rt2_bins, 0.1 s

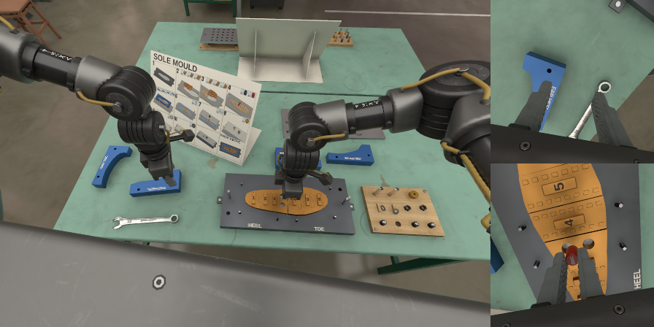R 416 -71 885, 0 -1 -100, -100 -10 0, 14. L 391 273 948, 0 0 -100, -92 -40 0, 48. Base. Head 9 59. Camera 118 11 1516, 52 8 -85, 15 -99 0

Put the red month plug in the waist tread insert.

0 129 131 126 128 128 128 254 128 128 128 128 128 128 143 128 128 128 128 128
